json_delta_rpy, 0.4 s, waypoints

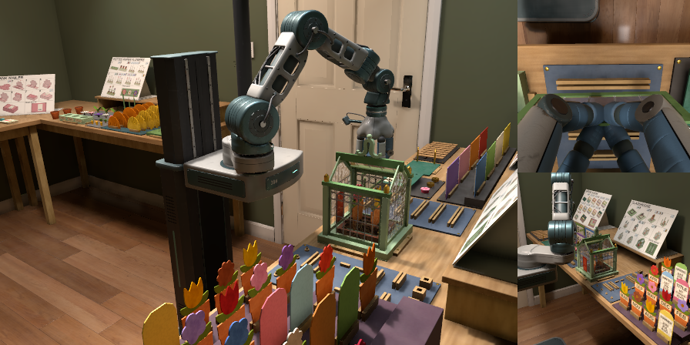R 366 249 119, 0 1 -100, 71 71 0, 2, tips 0 -11 156, 11 0 157, 0 11 157, -11 0 156. Base. Camera 868 -980 552, -58 75 -32, 80 60 -4

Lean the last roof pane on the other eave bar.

{"arm": {"position": {"x": 6.2, "y": -22.4, "z": 121.5}, "rotation": {"roll": -0.3, "pitch": 0.0, "yaw": 7.4}, "grip": 0.00, "thumb": {"thumb_x": 0.0, "thumb_y": 20.9, "thumb_z": -13.9}, "index": {"index_x": -32.8, "index_y": 0.0, "index_z": -24.4}, "middle": {"middle_x": 0.0, "middle_y": -34.0, "middle_z": -25.4}, "ring": {"ring_x": 30.6, "ring_y": 0.0, "ring_z": -22.7}}}
